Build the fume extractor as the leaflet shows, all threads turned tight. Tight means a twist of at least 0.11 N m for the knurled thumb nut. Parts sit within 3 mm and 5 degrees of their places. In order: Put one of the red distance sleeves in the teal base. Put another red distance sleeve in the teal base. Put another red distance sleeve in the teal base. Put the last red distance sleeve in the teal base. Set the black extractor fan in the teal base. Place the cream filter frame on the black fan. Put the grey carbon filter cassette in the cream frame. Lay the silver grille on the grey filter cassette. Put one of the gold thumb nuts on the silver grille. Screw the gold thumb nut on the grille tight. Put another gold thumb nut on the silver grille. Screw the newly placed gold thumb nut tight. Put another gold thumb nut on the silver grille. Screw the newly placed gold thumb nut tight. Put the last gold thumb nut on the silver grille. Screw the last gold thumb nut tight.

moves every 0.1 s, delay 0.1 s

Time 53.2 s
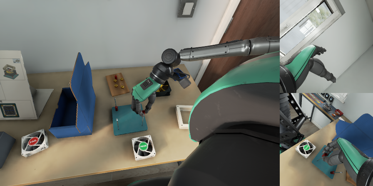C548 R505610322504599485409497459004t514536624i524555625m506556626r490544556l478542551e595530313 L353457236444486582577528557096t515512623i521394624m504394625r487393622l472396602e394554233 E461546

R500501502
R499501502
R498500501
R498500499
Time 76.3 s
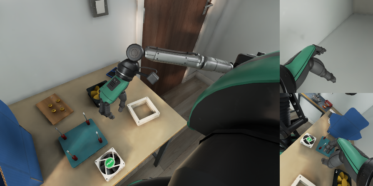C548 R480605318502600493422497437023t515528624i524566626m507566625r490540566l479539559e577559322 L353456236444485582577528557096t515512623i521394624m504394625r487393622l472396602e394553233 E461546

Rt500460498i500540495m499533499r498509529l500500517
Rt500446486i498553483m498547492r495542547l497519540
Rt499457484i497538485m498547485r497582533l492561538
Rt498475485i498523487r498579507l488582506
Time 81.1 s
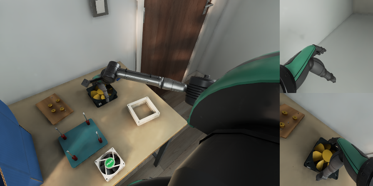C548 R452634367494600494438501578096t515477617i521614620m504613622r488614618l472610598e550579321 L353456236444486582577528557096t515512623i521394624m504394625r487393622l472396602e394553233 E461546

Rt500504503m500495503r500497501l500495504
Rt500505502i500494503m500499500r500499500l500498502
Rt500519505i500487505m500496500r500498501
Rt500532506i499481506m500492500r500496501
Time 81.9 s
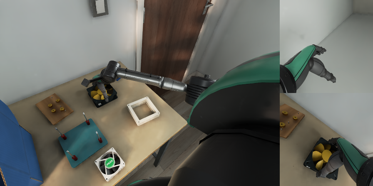C548 R452633367494600494438501578096t517483620i521611621m503611623r487611619l472604602e550578321 L353456236444486582577528557096t515512623i521394624m504394625r487393622l472396602e394553233 E461546

R498463489t497530504
R496461478500499500500
R495460469
R495460463500499500500t495528504i499479506m502486502
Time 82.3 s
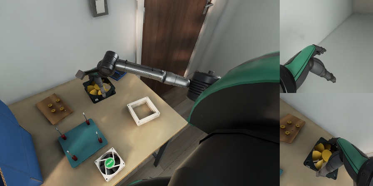C548 R451620362494600494438501578096t517484621i521612620m503612623r487612619l472604602e552576323 L353456236444485582577528557096t515512623i521394624m504394625r487393622l472396602e394553233 E461546

R494461460e498494504
R493468455500499500500e495497503
R493477450t495527503r502491503e491502500
R492488447e488508497
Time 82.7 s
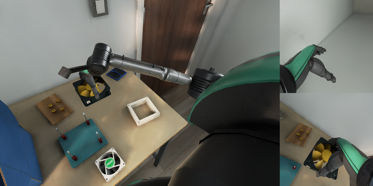C548 R449605346493600495437500578096t516484621i521612621m504612623r487612619l472604602e552574324 L353456236444485582577528557096t515512623i521394624m504394625r487393622l472396602e394553233 E461546

R491495445499498499500e485510495
R492500444e483512493
R492501445e481513491
R493502448500499500500t494526503m501485502r501490503e480513491
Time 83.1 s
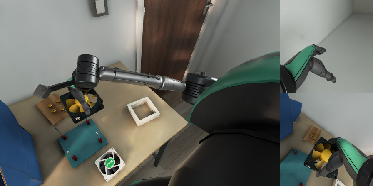C548 R446602324494600494436501577096t516484621i522613620m504612623r488612619l472604602e546578322 L353457236444486582577528557096t515512623i521394624m504394625r487393622l472396602e394553233 E461546

R493502453
R496507467
R498510482
R500508494
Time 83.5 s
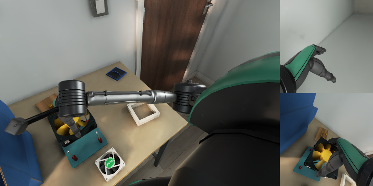C548 R443604306494600494435500576096t515484621i522613621m504612623r488612619l472604602e539583318 L353456236444486582577527557096t515512623i521394624m504394625r487393622l472396602e394553233 E461546

R500503499499499500500t495525503i499478505r501489503
hold
R500499500
hold
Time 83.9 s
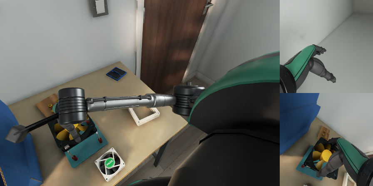C548 R443606304494600494435501576096t515484621i522612620m504612623r488612619l472604602e539584317 L353456236444486582577528557096t515512623i521394624m504394625r487393622l472396602e394553233 E461546

hold
R501501500500499499500t495524503
R501503500499498499500
hold
R501500500
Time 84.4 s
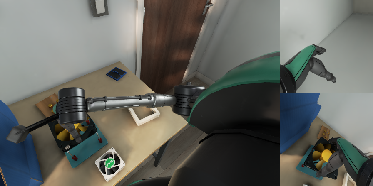C548 R443607304495600493433502575096t515484621i522612620m504612623r488612619l472604602e539584317 L353456236444486582577528557096t515512623i521394624m504394625r487393622l472396602e394553233 E461546

hold
Rt494523503m502484502r501489503
hold
hold
R500500500500500499500
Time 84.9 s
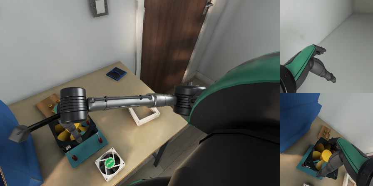C548 R443607304495600492433502574096t515483621i522611621m504611623r488612619l472604602e540584317 L353456236444486582577528557096t515512623i521394624m504394625r487393622l472396602e394553233 E461546

hold
R500501500500499499500t495522503i498479505m501485502
R500501501
hold
